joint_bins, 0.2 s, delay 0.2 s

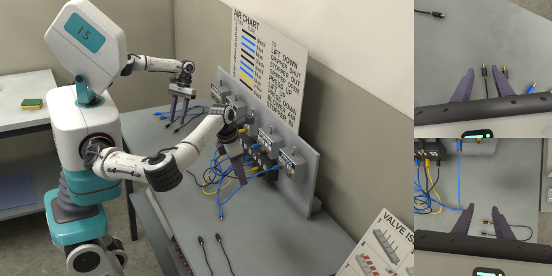R joints 136 64 -121 107 -81 84 47, 480 -350 1079, 28 -4 -96, -14 -99 0, 45. L joints 97 42 -116 49 -57 95 -140, 507 371 913, -31 -24 -92, -60 80 0, 45. Torso joints 365. Base. Camera -124 -1472 2010, 34 78 -52, 92 -39 1

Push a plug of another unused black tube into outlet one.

128 128 128 128 128 128 128 91 120 126 129 124 127 122 124 45 128 128 128 128
